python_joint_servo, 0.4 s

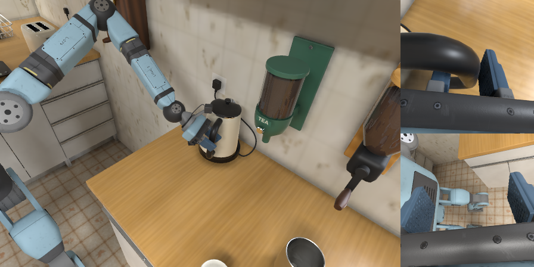R joints 77 20 -37 106 -65 82 0, 460 -21 475, -27 84 -48, 95 15 -27, 94. L joints 24 118 -58 114 0 -19 -71, 444 745 168, 79 33 -51, 32 -94 -11, 34. Torso joints 310. Camera 818 259 752, -50 55 -67, 72 69 4
right.servo_j([1.343, 0.348, -0.638, 1.851, -1.142, 1.435, 0.005])
right.gripper.move(0.094)
left.servo_j([0.410, 2.063, -1.016, 1.987, 0.004, -0.336, -1.236])
left.gripper.move(0.034)
torso.move(0.310)

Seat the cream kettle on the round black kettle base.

right.servo_j([1.340, 0.352, -0.635, 1.856, -1.139, 1.435, 0.005])
left.servo_j([0.595, 2.065, -1.177, 1.964, -0.174, -0.226, -1.260])
left.gripper.move(0.027)
